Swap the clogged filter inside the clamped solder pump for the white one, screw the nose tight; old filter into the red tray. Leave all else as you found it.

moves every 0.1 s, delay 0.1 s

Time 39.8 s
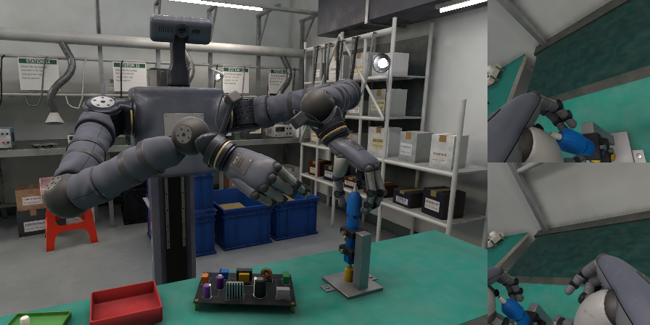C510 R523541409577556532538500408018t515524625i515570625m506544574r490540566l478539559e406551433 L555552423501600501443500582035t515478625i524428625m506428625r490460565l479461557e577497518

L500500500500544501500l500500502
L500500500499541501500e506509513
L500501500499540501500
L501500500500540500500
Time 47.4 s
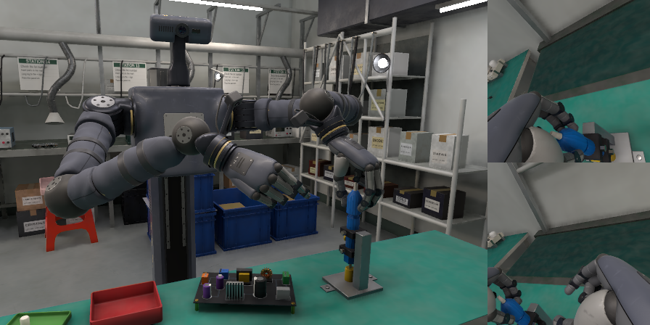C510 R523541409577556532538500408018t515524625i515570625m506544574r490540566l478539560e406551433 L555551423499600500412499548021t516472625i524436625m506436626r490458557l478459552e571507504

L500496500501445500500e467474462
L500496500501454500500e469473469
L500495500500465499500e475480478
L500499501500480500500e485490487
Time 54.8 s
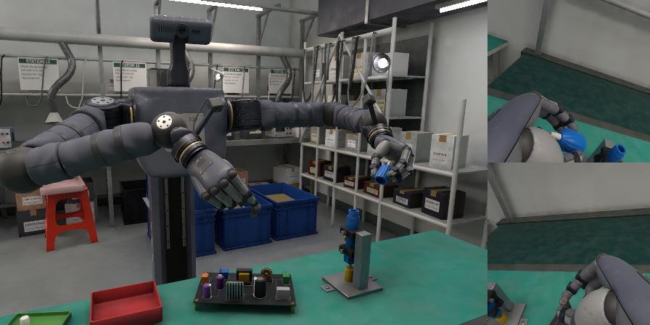C510 R498550409567573515522500402000t515537624i517559625m506545563r490542556l478542551e379537430 L579542446443559442428500570021t515472624i524436625m505436625r490457556l478458551e582512572

R453522488500502503500
R453523488500502503500
R453524489499502503500
R454525489499502503500
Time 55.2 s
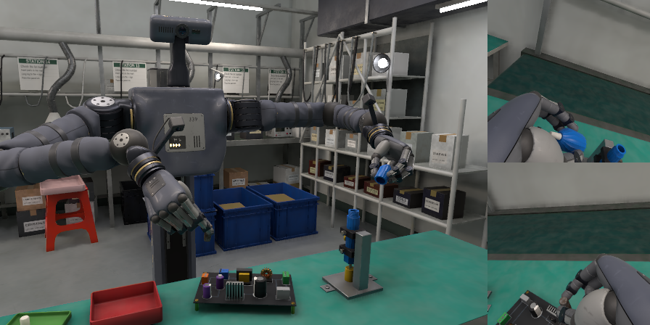C510 R476560404564576512518500402000t515537624i517559625m506545563r490542556l478542551e359537437 L579542446443559442428500570021t515472624i524436625m505436625r490457556l478458551e582512572

R455525489500502503500
R458524490500501503500
R463522491499501503500
R471518493
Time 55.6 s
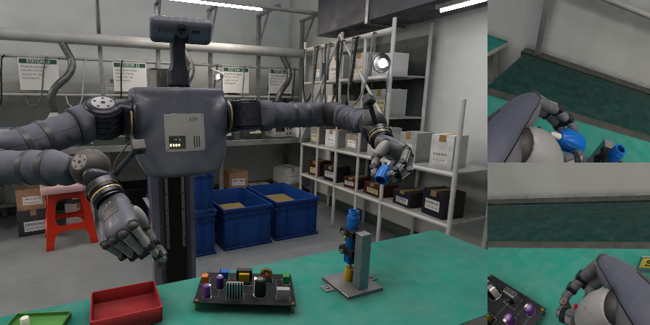C510 R457571400561579510516500401000t515537624i517559625m506545563r490542556l478542551e346534447 L579542446443559442428500570021t515472624i524436625m505436625r490457556l478458551e582512572

R478514495500501502500
R488508497t504517494r500501500
hold
hold
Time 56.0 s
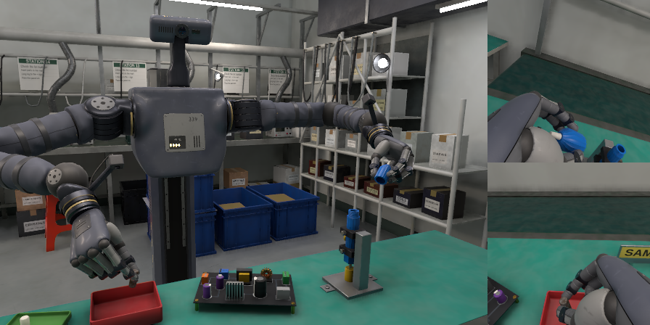C510 R449576398559580509515500401000t516537624i517559625m506545563r490543556l478542551e342533449 L579542446443559442428500570021t515472624i524436625m505436625r490457556l478458551e582512572

hold
hold
R499508500
R499517500
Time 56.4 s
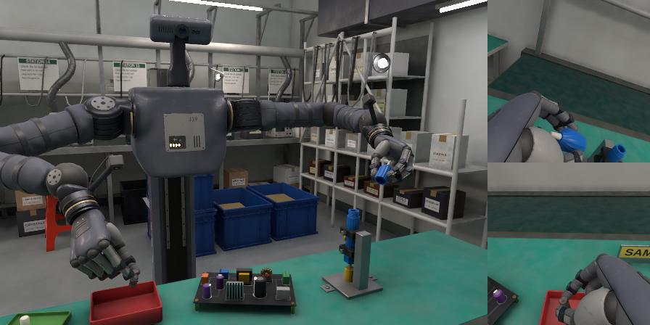C510 R449577398559580509515500401000t517537624i517559625m506545563r490543556l478542551e342533449 L579542446443559442428500570021t515472624i524436625m505436625r490457556l478458551e582512572

R499524500
R500525500t501513496i501488495
R500519501t500504499i500496499
R500511500t500499500i500501500 L500500500
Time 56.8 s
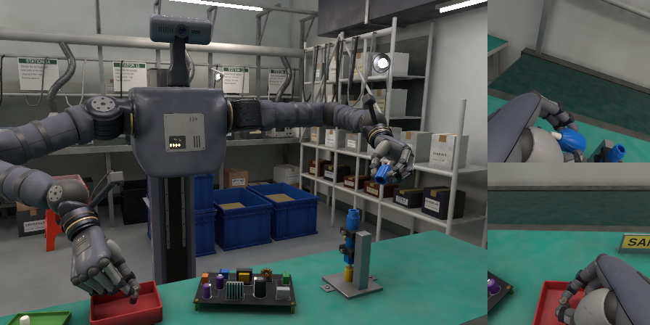C510 R449587398559580509515500401001t517536624i516559625m506545563r490543556l478542551e343537450 L579542446443559442428500570021t515472624i524436625m505436625r490457556l478458551e582512572

R500505500t500498500i500502500
Rt500497500i500503500
Rt500496500i500504500
Rt499494500i500505500m500498503r500498503l500498503
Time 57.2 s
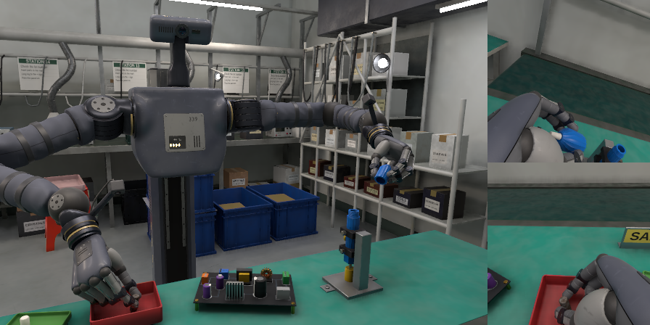C510 R449589398559580509515500401005t517534624i516562625m506545563r490543556l478542551e343538450 L579542446443559442428500570021t515472624i524436625m505436625r490457556l478458551e582512572

R500500500i499503500m500499504r500497504l501497505
Rm500499509r500499505l500499503
Rt499498500m500500506r500499503l501499505
Rm500500503r500500502
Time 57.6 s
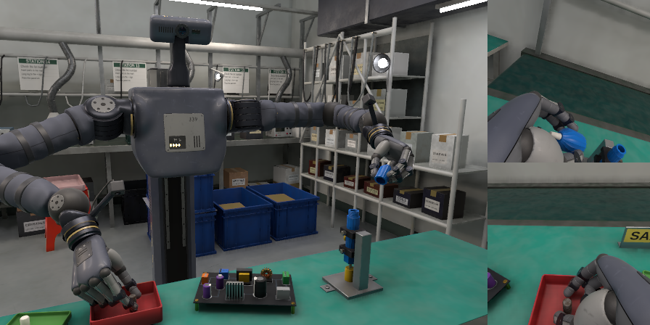C510 R449589398559580509515500401011t516528624i515566625m506543569r490541560l478540555e343538450 L579542446443559442428500570021t515472624i524436625m505436625r490457556l478458551e582512572

R500498500m500500502r500500502l501499504
R500491500m500500502r500500502
R499481500r500500502l500500502
R496470499500501499500m500500502r500500502e494484500
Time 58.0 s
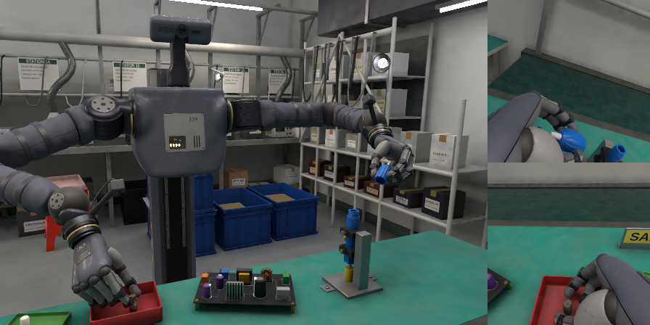C510 R449586398559580509515500401012t515527624i515566625m507543572r490541563l479539559e343536450 L579542446443559442428500570021t515472624i524436625m505436625r490457556l478458551e582512572

R490465497500503498500t500496500i500504500r500500502e489481504
R476472494500507496500e482481513
R463485490500510494500
R457499487500511493500r500500501
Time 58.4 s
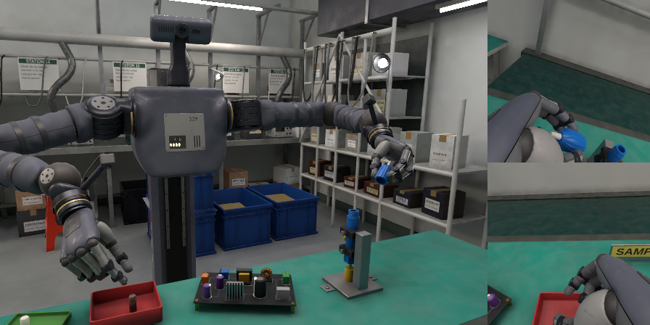C510 R441573396563577504507499400017t515524624i515569625m507543574r490540565l478539560e335528455 L579542446443559442428500570021t515472624i524436625m505436625r490457556l478458551e582512572

R455509486499512493500
R455514487499512493500
R457514488500512493500
R460512488500511494500
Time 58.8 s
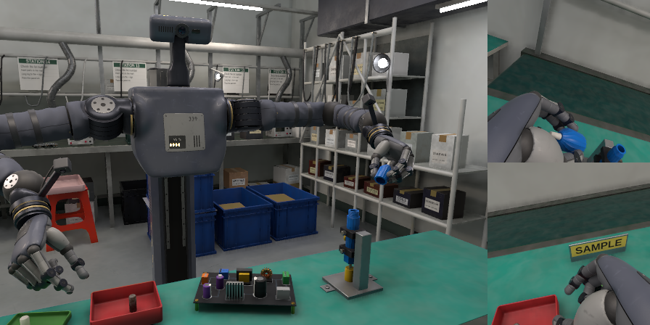C510 R422577389571570491489499401018t515524624i515570625m507543574r490540566l478539560e328522465 L579542446443559442428500570021t515472624i524436625m505436625r490457556l478458551e582512572

R465510489500509495500
R478507493500506496500e496498508
R489504497500504498500e497505506 Le501498500
R494502498500503499500e498505505
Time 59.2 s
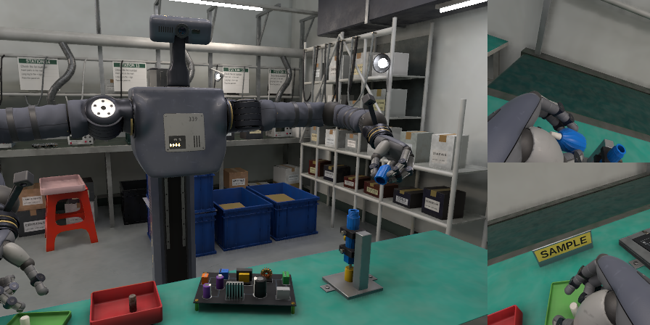C510 R409581385574565483478500403018t515524624i515570625m507543574r490540566l478539560e325520469 L579542446443559442428500570021t515472624i524436625m505436625r490457556l478458551e582512572

R493502498e498507506
R494503498500502499500e498506505
R496502499e500502501
Re500500500
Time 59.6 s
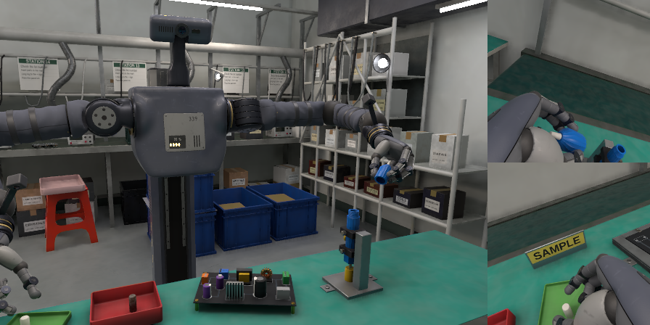C510 R407581385574564480475500403018t515524624i515570625m507543574r490540566l478539560e325522470 L579541446443559442428500570021t515472624i524436625m505436625r490457556l478458551e582511572

hold
hold
R503505497t500501500i500499500
R505511495t500506499i500495499m500500499r500500499l500500499e504526501
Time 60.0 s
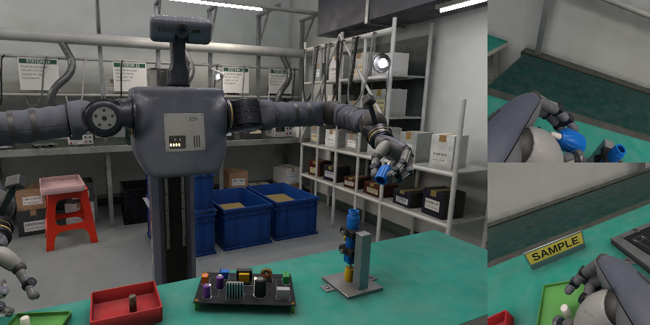C510 R407582384574564480474500403018t515524624i515570625m507543574r490540566l478539560e325524470 L579542446443559442428500570021t515472624i524436625m505436625r490457556l478458551e582511572

R504512495t500504500i500497500m499500500r500499500e504525502
R502512498t500503499i500497499r500500499e503517502
R501509499t500506499i500494499m500500498r500500498l501500498e502513502
R500508500t500503500i500496500m500501501r500500501l501500501e502511502
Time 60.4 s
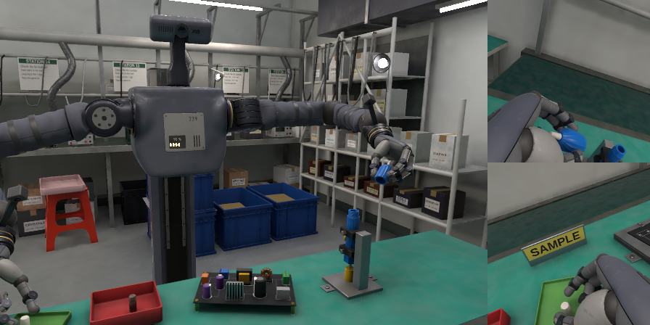C510 R408587383574564480475500403010t515529624i516565625m506543573r490540565l478539559e326532471 L579542446443559442428500570021t515472624i524436625m505436625r490457556l478458551e582511572

R500504500i500498501r500500501e501506502
Rt500501501i500498501
Rt500502500i500496500
Rt499503500i500495500
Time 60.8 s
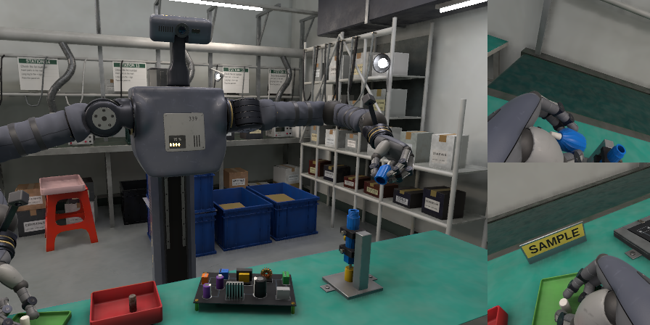C510 R408588383574564480474500403006t515532624i516562626m506544574r490540566l479539560e327534472 L579542446443559442428500570021t515472624i524436625m505436625r490457556l478458551e582511572

Rt499504500i500495500
Rt500504500i501495500 Lt500483495i499509497
Rt500501500i500498499
Rt501505498i501494497m500499498r500500499l500500499
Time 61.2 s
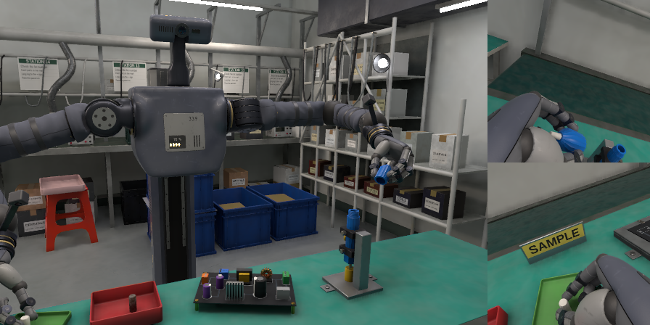C510 R408588383574564480474500403003t515533625i516558626m506544574r490540566l479539560e327534472 L579542446443559442428500570021t515472624i524436625m505436625r490457556l478458551e582511572

R500499500t501508497i501491497m500500497r500500497l500500497
R500492500i501492497
R502483501i501493498m500500497r500500497l501500497e498493500
R513476503500498500500m500500497r500500497l501501497
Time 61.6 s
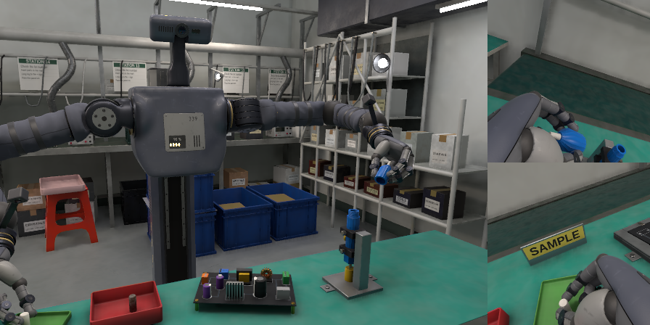C510 R409585383574564480474500403002t515534624i516557625m506544571r490540563l479539557e326532472 L579542446443559442428500570021t514472624i524436625m505436625r490457556l478458551e582511572

R527472506500497500500t501508498m500500497
R539474508500496500500m500500497r500500497l500500498
R547480511500495500500m500500497r500500497l500500498 Lt502482495i498509497
R550482511500494500500
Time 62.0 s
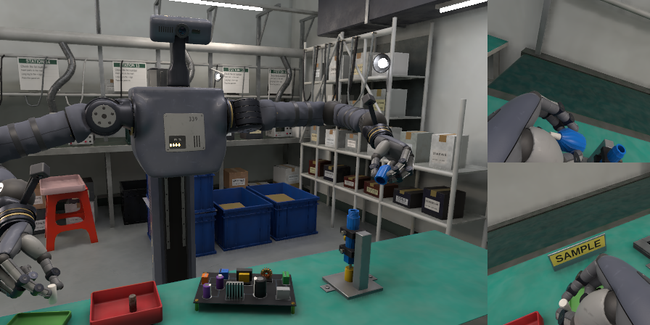C510 R425574386575564485480500402002t515534624i516557625m506544568r490540560l479540554e330537467 L579542446443559442428500570021t514472624i524436625m505436625r490457556l478458551e582511572

R551483511500494500500m500500497r500501497l500501498
R551483512500494500500
R550482512500494500500m500500497l500501498
R550482511500494500500
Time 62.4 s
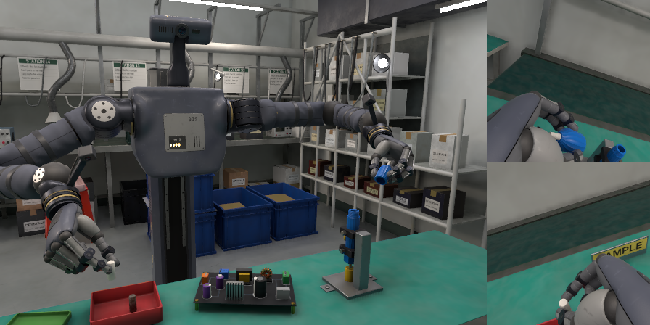C510 R447566392576565492489500401002t515534624i516557625m506544565r490541557l479541552e343550458 L579542446443559442428500570021t515472624i524436625m505436625r490457556l478458551e582511572

R550483511500495499500m500501498r499501499l500501499
R550483511500495499500
R550483511500494500500e542506475
R551484511500494500500r500502499e544503476
